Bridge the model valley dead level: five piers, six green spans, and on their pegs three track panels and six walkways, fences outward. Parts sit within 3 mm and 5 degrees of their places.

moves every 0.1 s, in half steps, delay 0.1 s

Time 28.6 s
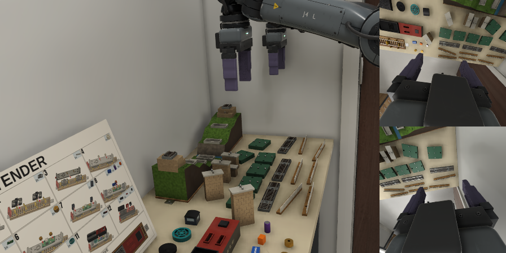C518 R567562573500600500541500591094e637520522 L524549471500600500541500591094e582520407

hold
L499500496500498500500
L496500491500496500500
L490500478500492500500
L485500467500488500500
L479500452500482500500
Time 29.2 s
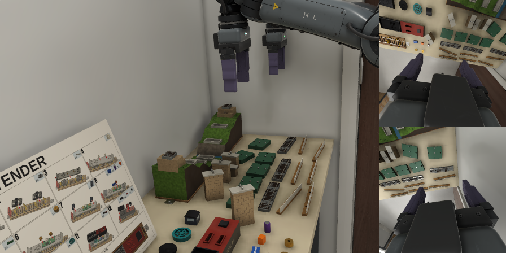C518 R567562573500600500541500591094e637520522 L523549468500600500538500593094e582520405

L472500439500476500500
L469500427500472500500
L466500424500472500500
L465500422500470500500
L465500422498470500500
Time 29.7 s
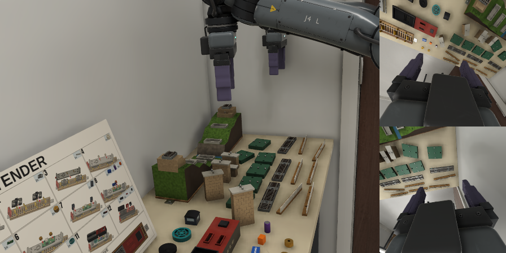C518 R567562573500600500541500591094e637520522 L514548449500600501513499599094e582522397

L466500424498472500500
L467500428500472500500
L474500439500476500500
L479500450500480500500
L484500463500486500500
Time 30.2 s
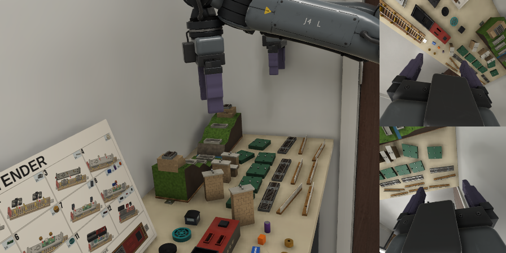C518 R567562573500600500541500591094e637520522 L505548430500600500487500599094e580523389

L490502478498492500500
L495502489498496500500
hold
hold
hold
B504503503
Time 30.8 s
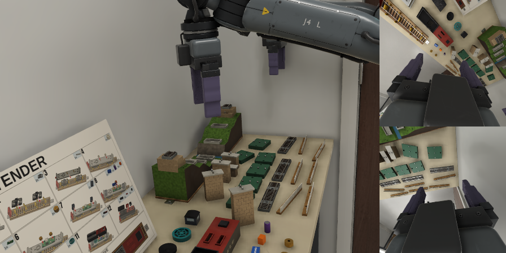C518 R567562573500600500541500591094e637520522 L503549425500600500481500598094e580523387

B513511511
B525522522
B534530530
B538534533
B536533532
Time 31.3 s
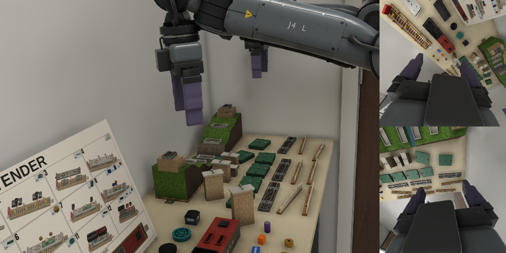C518 R547562564500600500535500594094e619520518 L492549413500600500476500597094e570523380

B531528527
B519519519
B506508508
hold
hold
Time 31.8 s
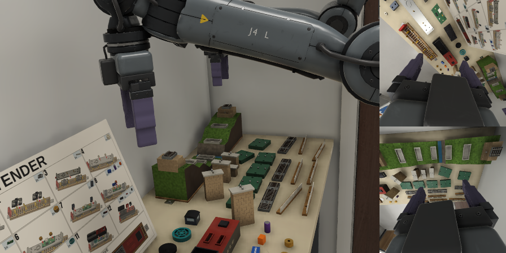C518 R518562549500600500527500596094e594520509 L476548393500600500467500594094e558523367

hold
hold
hold
hold
R500504500 L500504500
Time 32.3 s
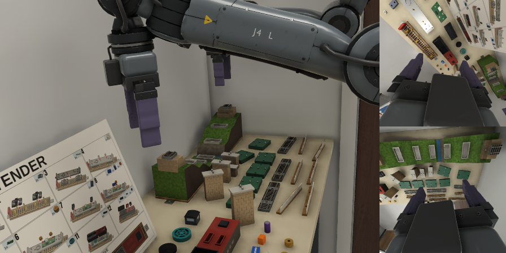C518 R519562550500600500527500596094e595520509 L477549394500600500467500595094e558523368

R500516500e500516500 L500516500e500516500
R500532500e500534502 L500532500e500534500
R502544500e500542500 L502544500e500542500
R500548500e499542496 L500548500e502542501
R500548500e499542496 L500548500e502542501
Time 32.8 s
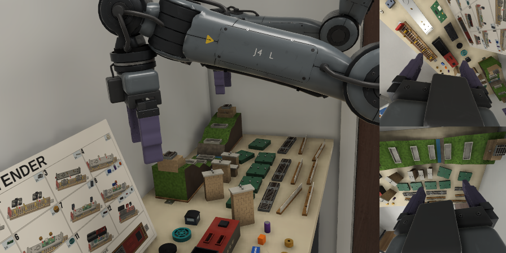C518 R519570550500600500527500596094e595526509 L477557394500600500467500595094e558529368

R500544500e500542498 L500544500e500542500
R500536500e500540502 L500536500e498540499
R500522500e501534506 L500522500e496534499
hold
hold
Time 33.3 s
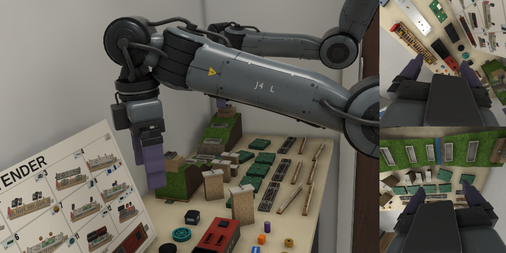C518 R519580550500600500527500596094e595537509 L477566394500600500467500595094e558540368

hold
hold
hold
R498506490500496500468
R497512480500488500500
R493522465500476500500
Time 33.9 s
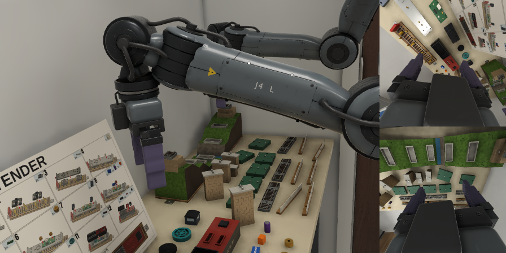C518 R519580549500600500526500597094e595538509 L477566394500600500467500595094e558540368

R490528455500462500500
R490534445500448500500
R489536441500438500500
R488536439500434500500
R489536443500432502500
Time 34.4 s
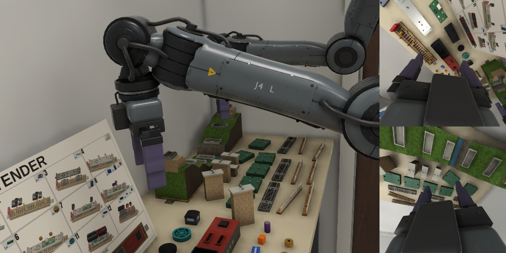C518 R516588536501600500485500599062e597540501 L477566394500600500467500595094e558540368

R489536443500432502500
R489536441500432500500
R489536441500434500500
R488540439500436500500
R489544443500448500500
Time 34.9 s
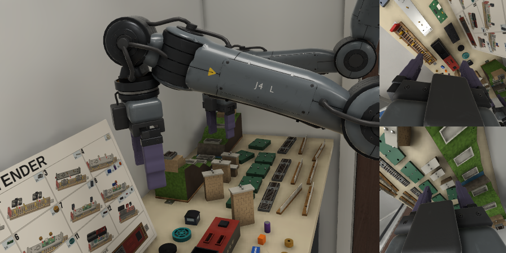C518 R513598519500600500428500569062e599542492 L477566394500600500467500595094e558540368

R491544451498462500500
R494536469498478500500
R498526486500492500500
R499512496
R500504500
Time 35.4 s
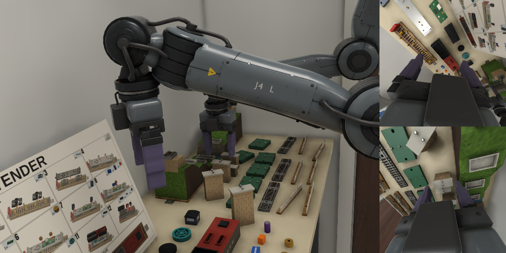C518 R511608508500600500410500543062e599542489 L477566394500600500467500595094e558540368

hold
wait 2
R500504500
R500510500500498500500
R500516500
R500522500
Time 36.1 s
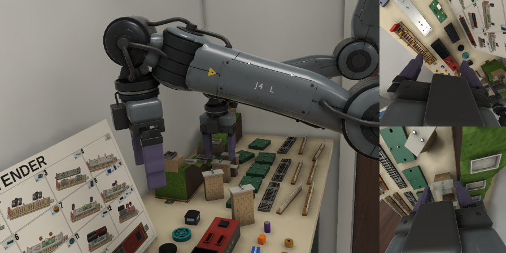C518 R511610508500600500410500543062e598542489 L477566394500600500467500595094e558540368

R500526500
R498526500
R498518500
R500510500500500502482
hold
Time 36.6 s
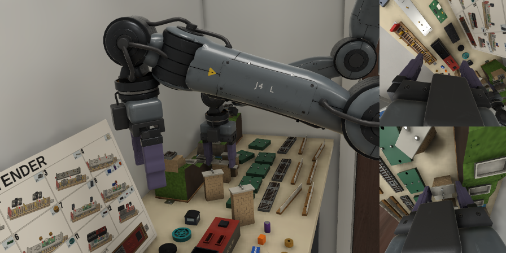C518 R511616508500600500409500542062e597541489 L477566394500600500467500595094e558540368

R502502500
hold
hold
R500490500
R500476500
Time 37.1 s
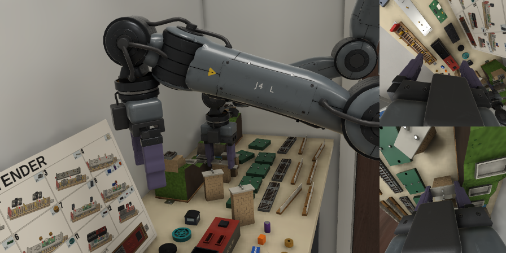C518 R511617508500600500409500542055e597541489 L477566394500600500467500595094e558540368

R499456504
R499440511
R498440532
R496450555500498498500
R492464583
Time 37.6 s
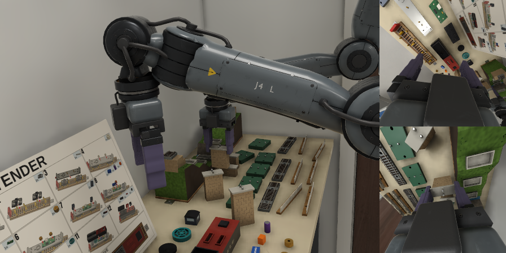C518 R511605512499600500409499542055e599542490 L477566394500600500467500595094e558540368

R492478603
R492488614500498500500
R492492614
R492494612
R493496609
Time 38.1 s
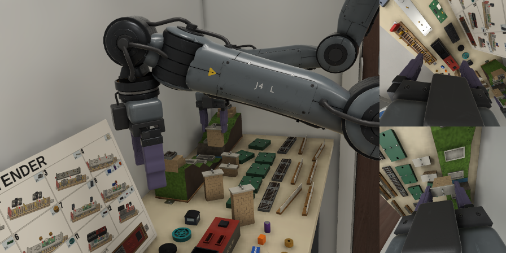C518 R509599539500600500409500541055e590538500 L477566394500600500467500595094e558540368

R493500593502498501500
R494508572
R496516542500500500500
R498516517500500500500e487490505
R500510502
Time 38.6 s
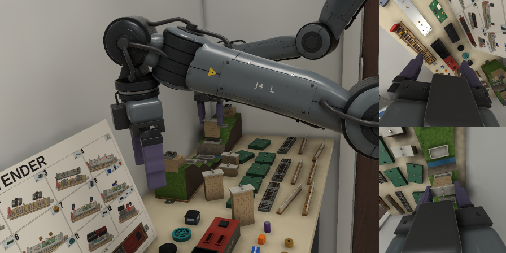C518 R507600562500600500408500540055e582530513 L477566394500600500467500595094e558540368

hold
hold
hold
R500502500
R500506500
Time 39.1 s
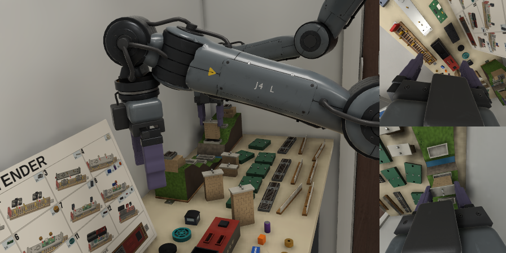C518 R507602562500600500408500540055e581530512 L477566394500600500467500595094e558540368

R499508502
R500510500
R500510500
R500510500
R500508500
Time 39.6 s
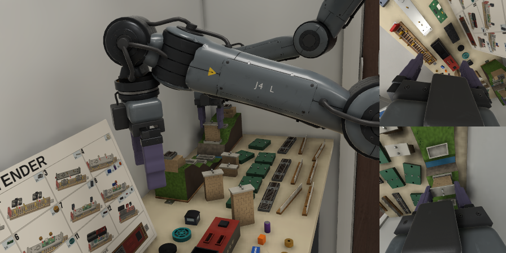C518 R507604562500600500408500540055e581530512 L477566394500600500467500595094e558540368

R502508500
hold
hold
R500502500500500500512
hold
hold
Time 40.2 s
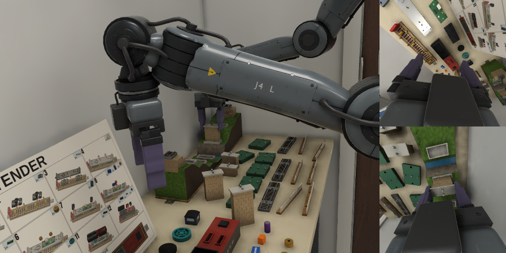C518 R507605562500600500408500540055e580530513 L477566394500600500467500595094e558540368

hold
hold
hold
R500498500
R500490500
R500480500500500500505
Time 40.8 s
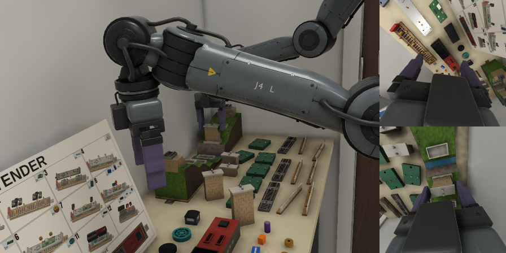C518 R507605562500600500408500540067e580530513 L477566394500600500467500595094e558540368

R501464498
R502454493
R509468473500502500500
R520490449500504500500
R530516426500506498500
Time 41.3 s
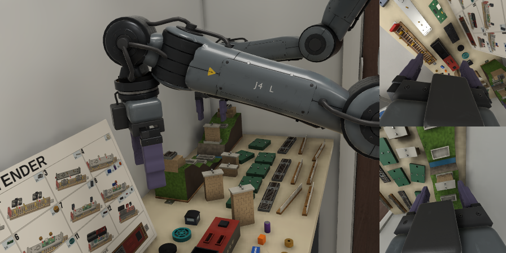C518 R509596558499600500409499541072e584533510 L477566394500600500467500595094e558540368

R534534415500508498500
R533544413500508500500
R532546417500508500500
R526546433
R517542452498502500500
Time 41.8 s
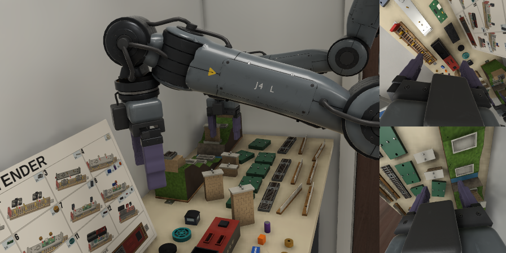C518 R517605537500600501412500547072e597541497 L477566394500600500467500595094e558540368

R509532473498502500500
R504522491
R502512500
hold
hold
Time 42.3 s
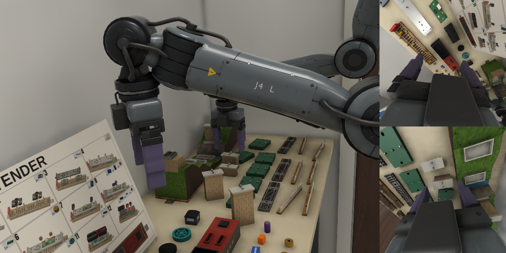C518 R520613531500600500412500548072e601542493 L477566394500600500467500595094e558540368

R500504500
R498508500
R498516500
R500524500
R502526500
R500524500
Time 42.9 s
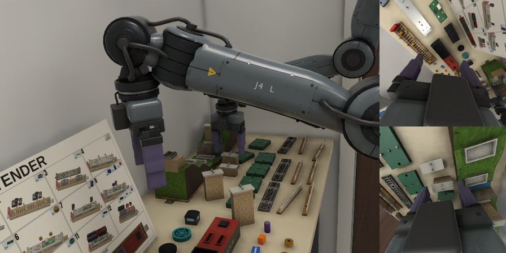C518 R519617531500600500412500548072e600542494 L477566394500600500467500595094e558540368

R498518500
R500512500
hold
hold
R498500500500502500472
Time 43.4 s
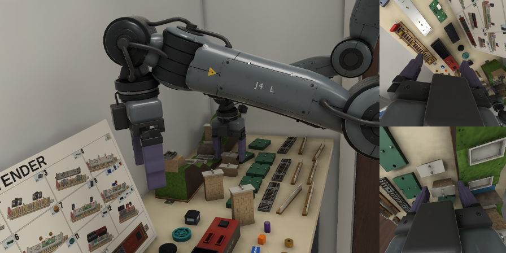C518 R520621530500600500412500548072e599541494 L477566394500600500467500595094e558540368

hold
hold
hold
hold
hold
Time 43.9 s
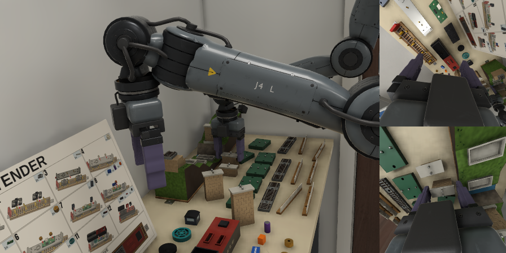C518 R519621531500600500413500549058e598541494 L477566394500600500467500595094e558540368

R500498500
R502490500
R500480500
R495462497
R485446491500498500500
